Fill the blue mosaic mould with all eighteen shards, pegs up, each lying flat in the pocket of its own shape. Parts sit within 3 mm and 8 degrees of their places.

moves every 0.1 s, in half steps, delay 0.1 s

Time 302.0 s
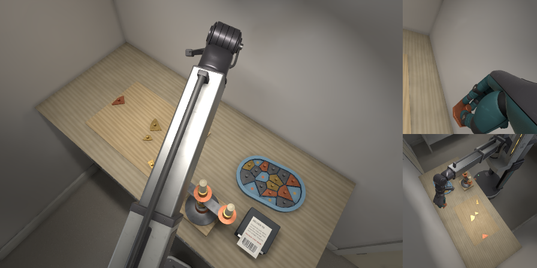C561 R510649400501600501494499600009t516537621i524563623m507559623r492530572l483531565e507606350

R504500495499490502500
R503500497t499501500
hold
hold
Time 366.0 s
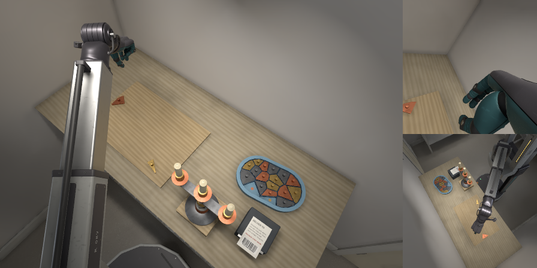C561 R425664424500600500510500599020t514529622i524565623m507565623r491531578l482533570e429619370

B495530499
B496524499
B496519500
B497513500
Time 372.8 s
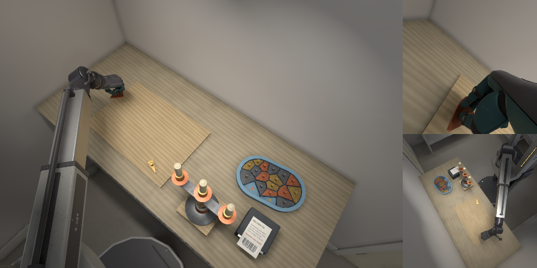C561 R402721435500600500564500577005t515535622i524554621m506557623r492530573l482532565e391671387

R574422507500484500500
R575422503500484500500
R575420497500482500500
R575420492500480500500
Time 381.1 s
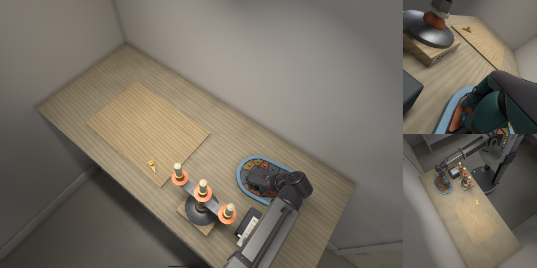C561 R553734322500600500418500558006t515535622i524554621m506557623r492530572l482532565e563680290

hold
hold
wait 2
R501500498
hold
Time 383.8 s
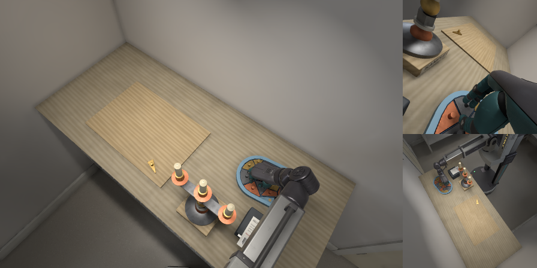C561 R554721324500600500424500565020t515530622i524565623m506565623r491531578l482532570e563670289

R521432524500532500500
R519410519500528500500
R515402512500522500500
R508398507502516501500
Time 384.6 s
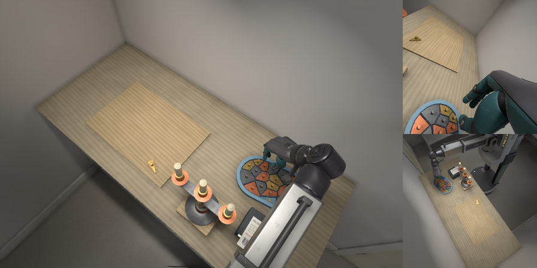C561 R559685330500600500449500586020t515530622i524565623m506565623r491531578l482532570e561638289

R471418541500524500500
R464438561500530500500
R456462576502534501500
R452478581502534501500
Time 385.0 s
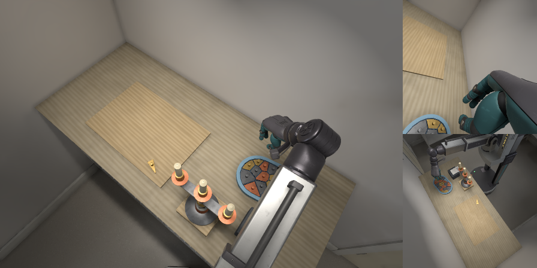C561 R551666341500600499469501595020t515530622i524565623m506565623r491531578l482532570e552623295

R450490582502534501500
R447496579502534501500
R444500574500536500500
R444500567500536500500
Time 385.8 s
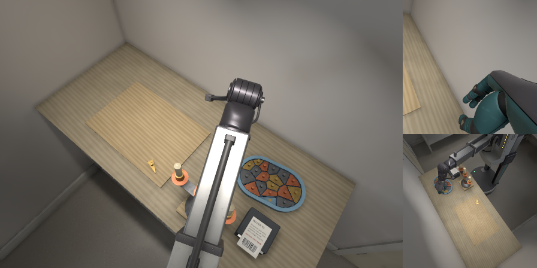C561 R526664372500600499523501597020t515530622i524565623m506565623r491531578l482532570e520620319

R455498531503534499500
R458498523503534499500
R462500516500534500500
R464500511500534500500
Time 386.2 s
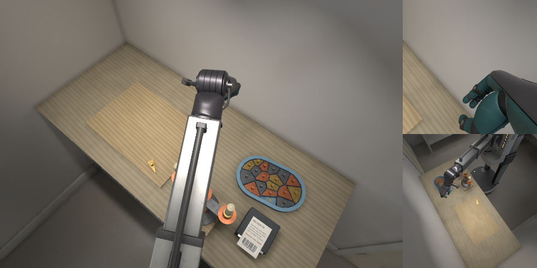C561 R517663378500600500545500589020t515530622i524565623m506565623r491531578l482532570e504619327

R465500509500534500500
R469500504500528500500
R480498502500518500500
R489498500500510500500
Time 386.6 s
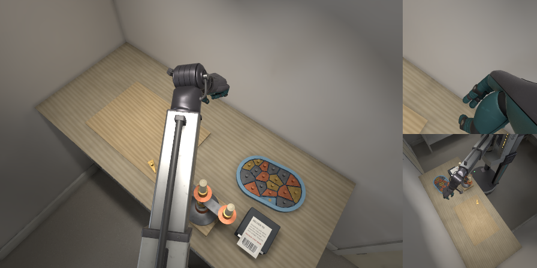C561 R509664379500600500566500576020t515530622i524565623m506565623r491531578l482532570e492619332

hold
hold
hold
B499501500
B495504500
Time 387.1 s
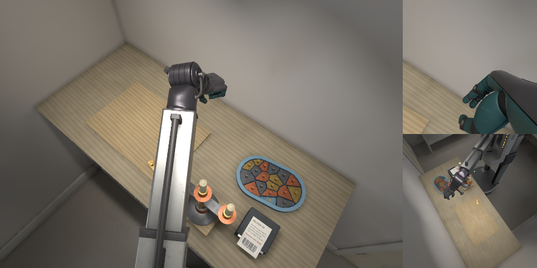C561 R507663380500600500569500572020t515530622i524565623m506565623r491531578l482532570e489619332

B489510500
B483516500
B477522500
B473526500
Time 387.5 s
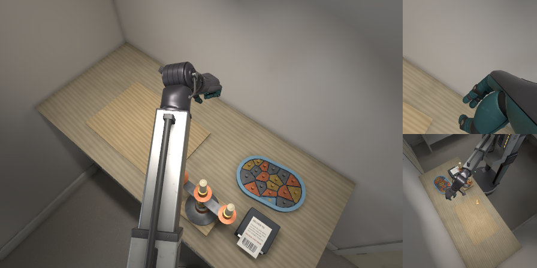C561 R503664380500600500569500573020t515530622i524565623m506565623r491531578l482532570e483619333

B469529500
B467532500
B464534500
R503500499 B463535500
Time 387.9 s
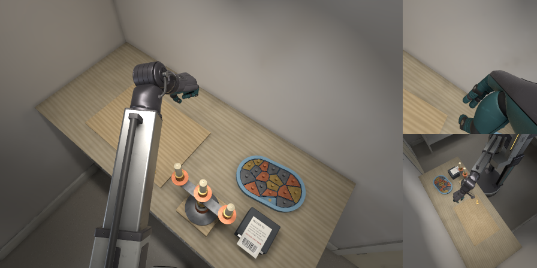C561 R483663380500600500569500573020t515530622i524565623m506565623r491531578l482532570e465619333

B464535500
B465534500
B467531500
B471528500
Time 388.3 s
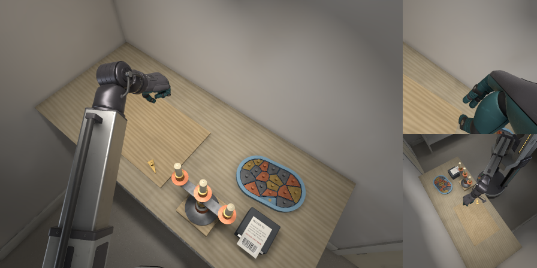C561 R463664380500600500569500573020t515530622i524565623m506565623r491531578l482532570e443619333

B476523500
B481518500
B486513500
B492508500
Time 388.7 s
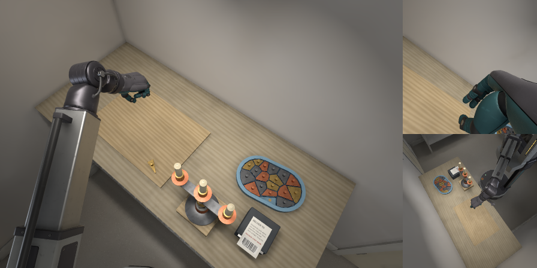C561 R445663380500600500569500573020t515530622i524565623m506565623r491531578l482532570e428619333

hold
R506500500499500502500
hold
hold
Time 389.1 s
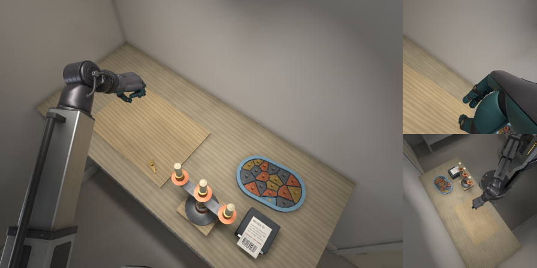C561 R443664381500600500569500573020t515530622i524565623m506565623r491531578l482532570e425619333

hold
R502500501
hold
hold
R507506498500504500500
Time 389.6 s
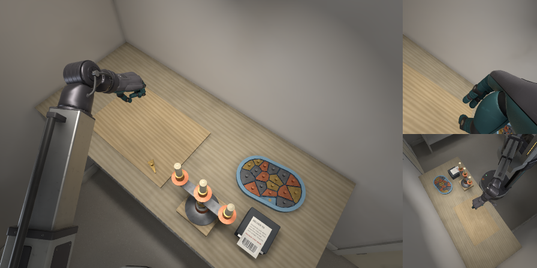C561 R443664381500600500569500573020t515530622i524565623m506565623r491531578l482532570e425619334

R512514496500512500500
R517526493500522500500
R523536489500528500500
R526542486500534500500
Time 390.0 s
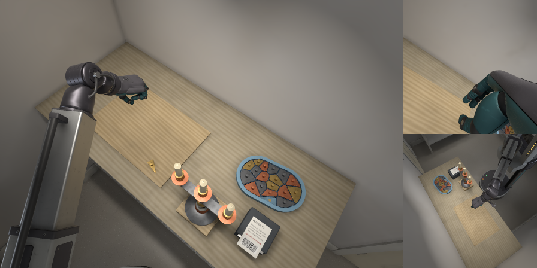C561 R445667380500600500575500566020t515530622i524565623m506565623r491531578l482532570e425622334

R527544484500536500500
R524546481500536500500
R520546479500536500500
R519546477498536499500
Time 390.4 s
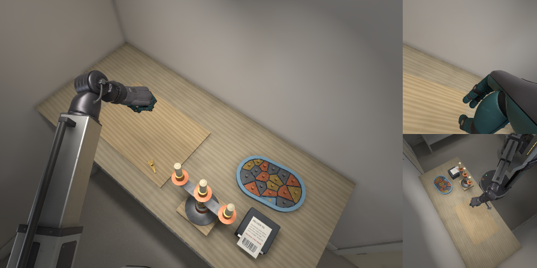C561 R449675377499600500588500547020t515530622i524565623m506565623r491531578l482532570e425631336

R517546476498536499500
R515544476500536500500
R512544472500536500500
R511544470498536499500
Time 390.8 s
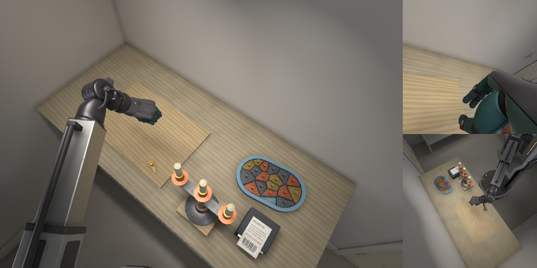C561 R453687371500600501599500517020t515530622i524565623m506565623r491531578l482532570e425639338

R509546469498536499500
R504544470500536500500
R502546469499536502500
R501546468499536502500
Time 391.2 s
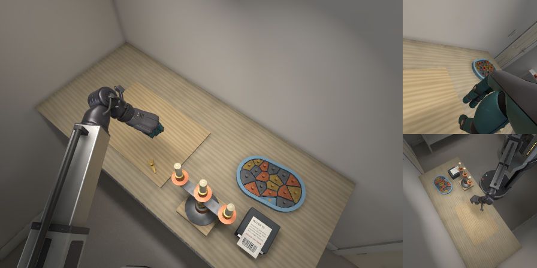C561 R455697364500600501599500489020t515530622i524565623m506565623r491531578l482532570e425648338

R499546468497536501500
R495546466497536501500
R493548466500536500500
R489546466500536500500
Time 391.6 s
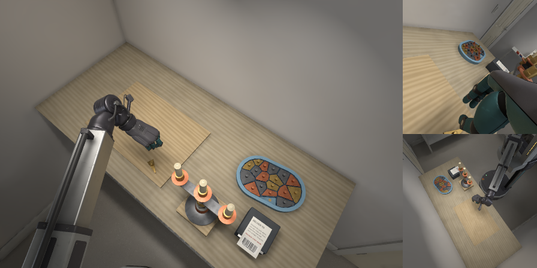C561 R454706358500600500594500465020t515530622i524565623m506565623r491531578l482532570e425657339

R488544468497534501500
R488554473499532502500
R490562475499528502500
R493552485499516502500
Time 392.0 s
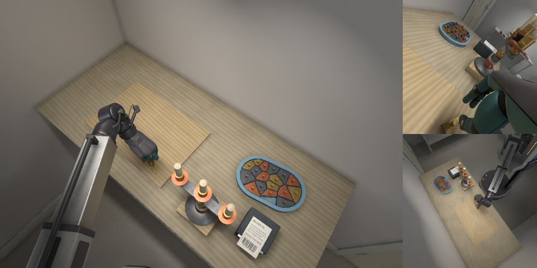C561 R451719350500600501579500439020t515530622i524565623m506565623r491531578l482532570e425667339

R498534493499506502500
R501518498
hold
R503502499
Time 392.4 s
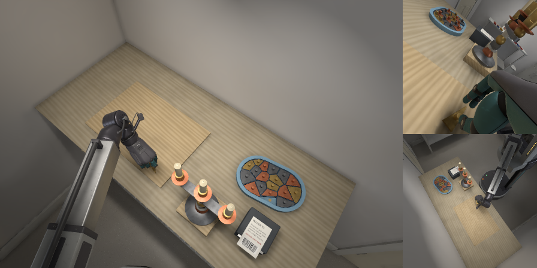C561 R449727348500600500574500433020t515530622i524565623m506565623r491531578l482532570e425674339

hold
hold
hold
R500508500
R497520501499500497500
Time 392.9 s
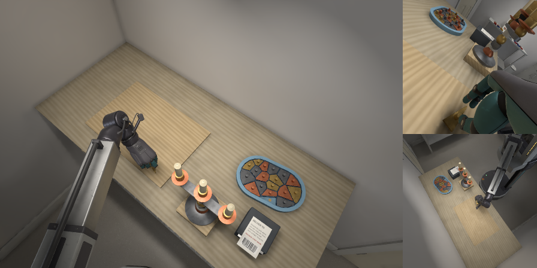C561 R449728348500600500574501433020t515530622i524565623m506565623r491531578l482532570e425674339

R500528500
R500530500500500500500
R502526501
R502520501
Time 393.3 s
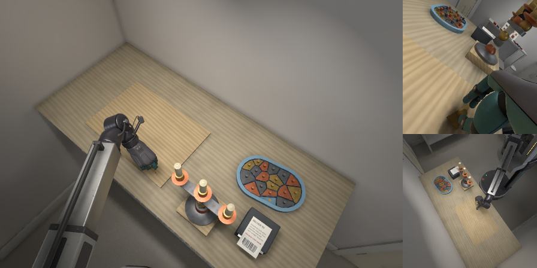C561 R449733348501600500574499433020t515530622i524565623m506565623r491531578l482532570e424679339

hold
hold
Rt500502500i500496499m500499500
R503500499t500505500i500493499m500495500
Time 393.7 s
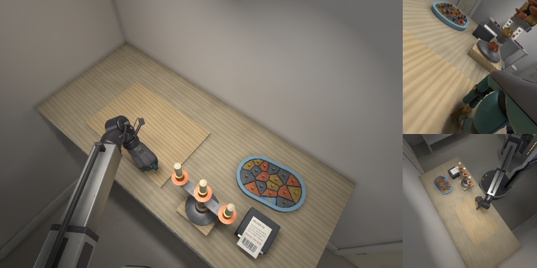C561 R449736348501600500574499433020t515530622i524565623m506565623r491531578l482532570e424682339

hold
Rt500504500i500498500m500495500
Rt500504500i500498499m500495500
Rt500504500i500496499m500495500
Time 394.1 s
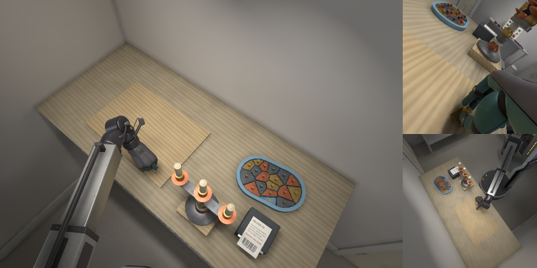C561 R449736348501600500574499433010t515534622i524559622m506560623r491531578l482532570e424682339

Rt500502500i500497499m500497500
Rt500499500i500502501m500501500
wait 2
Ri500498500
Ri500496499
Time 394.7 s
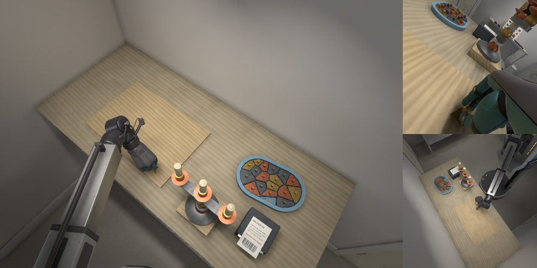C561 R449736348501600500574499433010t515534622i524559622m506560623r491531578l482532570e424682339

Ri500495499
Ri500496499
Ri500496499
Rt501505499i499499500m500497499r500500498l501500500
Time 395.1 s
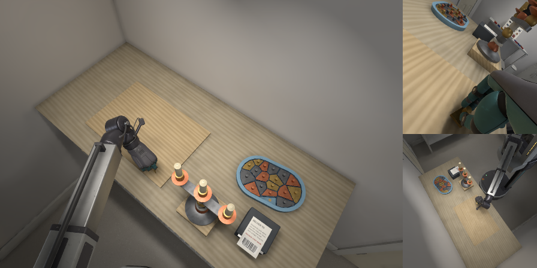C561 R449736348501600500574499433008t515534622i524554621m506560623r491531578l482532570e424682339

Rt501506499m500496499r500499496l501499498
Rl501499497
Ri500499500r500499496l501499497
Rt500504499r500499496l501500498
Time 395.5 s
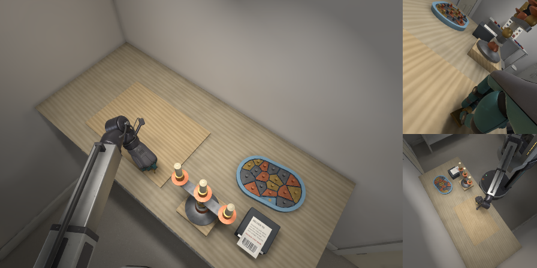C561 R449736348501600500574499433005t515536622i523554621m506559623r491530575l482531567e424682339

Rl501500498
R503496499
R503484499
R504468501501498503500
R510444508501492503500
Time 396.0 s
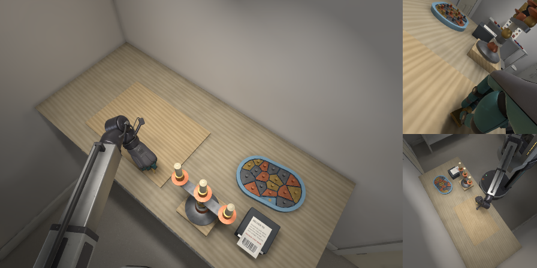C561 R449735348501600500574499433005t515536622i524554621m506559623r492530573l483531565e424680339

R519428513500486500500
R528438523500476500500
R536456532500466500500
R537464534500464500500
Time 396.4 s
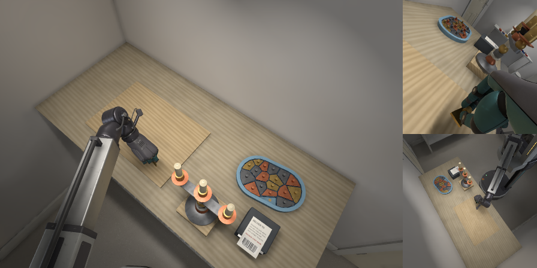C561 R452721351499600500581501442005t515536622i524554621m506559623r492530573l483531565e426669339

R536464536501464498500
R534466535501462498500
R532466537503462499500
R528466535502464501500
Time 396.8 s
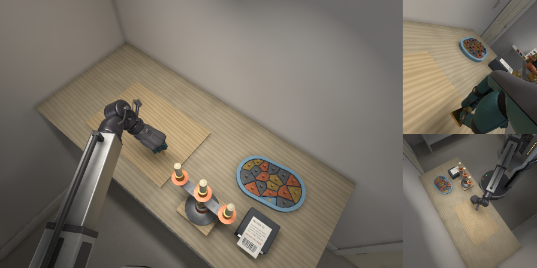C561 R459714358500600500593500463005t515536622i524554621m506559623r492530573l483531565e430662340

R525468536500464500500
R523468536501462498500
R520468534503462499500
R518468532502464501500
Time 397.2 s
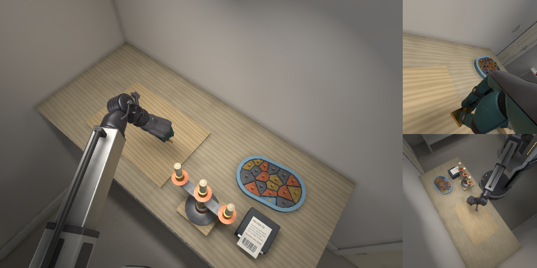C561 R465706368500600499600500494005t515536622i524554621m506559623r492530573l483531565e434656341

R516468533502464501500t499504499r500500498
R512466532503462499500
R511466529503462499500
R507468528502464501500
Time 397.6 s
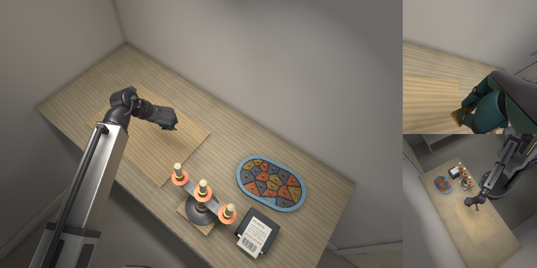C561 R468699375500600500597500523005t515536623i524554621m506559623r492530572l483531565e438650341

R505468527502464501500
R504468525502464501500
R503468522500464500500
R499466521500464500500
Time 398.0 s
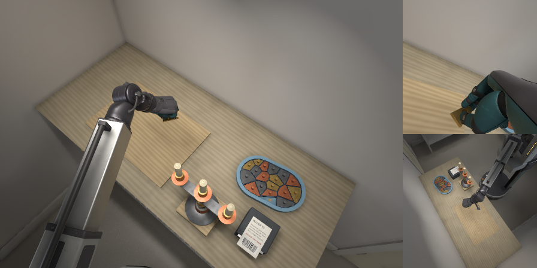C561 R469692381500600500587500549005t515536623i524554621m506559623r492530572l483531564e442644340

R497466520502462501500
R497468516502464501500
R495468513502464501500
R492466512502464501500
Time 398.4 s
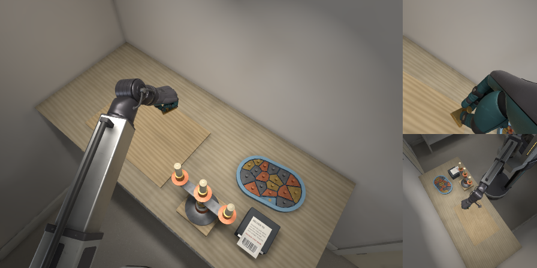C561 R468685386500600500570500571005t515536623i524554621m506559623r492530572l483531564e446637339

R493468508500464500500
R492468506500464500500
R490466503502464501500
R489468500502464501500
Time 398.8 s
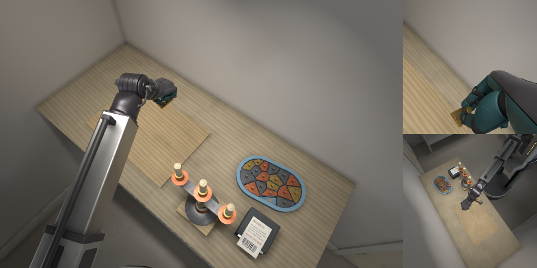C561 R466678388500600500551500586005t515536623i524554621m506559623r492530572l483531564e450631338

R488470498499464502500
R487468495499464502500
R487466493500464500500
R487468489502464501500
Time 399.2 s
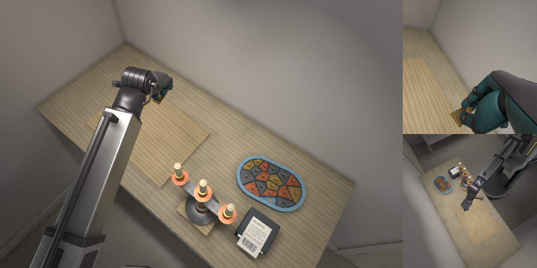C561 R462671388500600500525500597005t515536623i524554621m506559623r492530572l483531564e453625336

R488472487501468503500
R493478491499476502500
R498486493499486502500
R501494496500494500500
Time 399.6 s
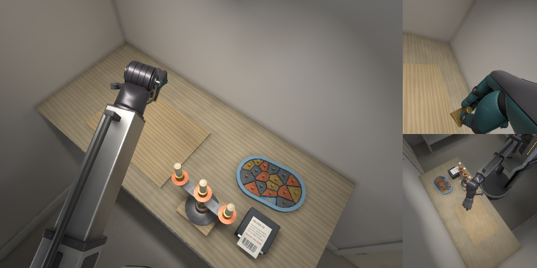C561 R459664386500600500498500600005t515536623i524554621m506559623r492530572l483531564e457620335

R501498498500498500500
hold
hold
hold
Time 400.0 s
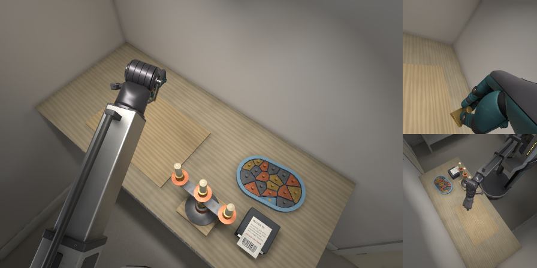C561 R459664386500600501494499600005t515536623i524554621m506559623r492530572l483531564e457619334

B502496500
B505490500
B509482500
B513475501
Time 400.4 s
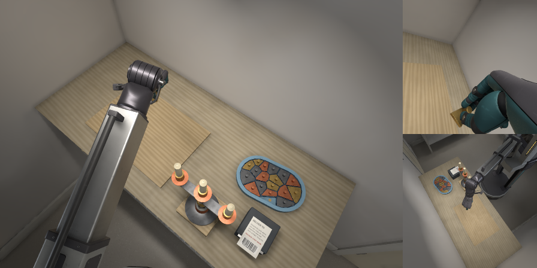C561 R461664384500600500495500600005t515536623i524554621m506559623r492530572l483531564e459619333

B517468501
R504500499 B520462500
B522457501
B525451501
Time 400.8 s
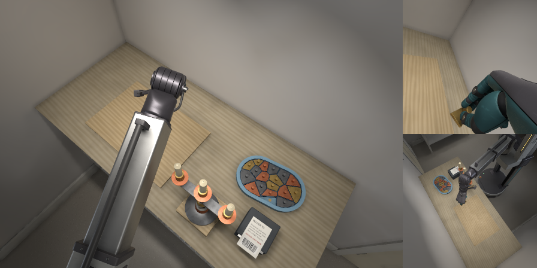C561 R478664379500600500494500600005t515536623i524554621m506559623r492530572l483531564e474619328

B528446501
B530444501
B530442501
B531439501
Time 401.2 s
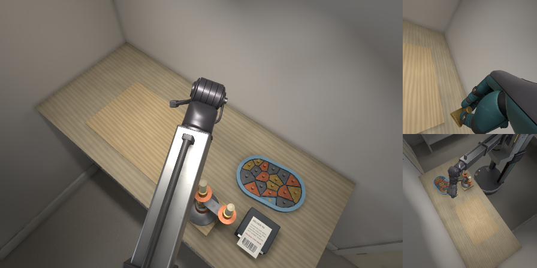C561 R499663371500600501494499600005t515536623i524554621m506559623r492530572l483531564e498619319

B532438501
B532438501
B532439501
B531442501
